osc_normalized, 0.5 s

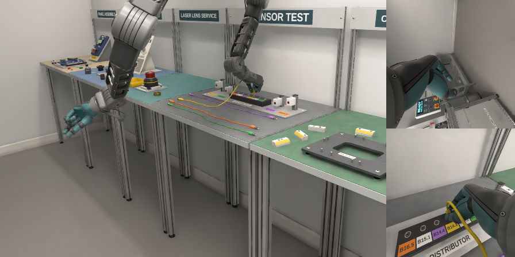R 124 -445 66, 27 -48 -84, -88 -47 -2, 0, tips 15 36 125, 18 57 126, 6 45 62, -10 43 56. L 471 435 100, 35 73 -58, -90 43 0, 15, tips 15 -26 124, 15 -68 126, 6 -44 75, -10 -40 66. Base. Camera -573 1277 539, 50 -80 -34, -86 -51 -6

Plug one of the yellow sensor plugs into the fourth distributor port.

[0.010, 0.011, -0.057, 0.000, 0.000, 0.000, 0.99, 0.008, 0.038, -0.032, 0.013, -0.038, -0.032, 0.000, 0.000, 0.000, 0.000, 0.000, 0.000, 0.000, 0.000, 0.000, 0.000, 0.000, 0.000, 0.69, 0.000, 0.000, 0.000, 0.000, 0.000, 0.000, 0.000, 0.000, 0.000, 0.000, 0.000, 0.000, 0.000, 0.000, 0.000]
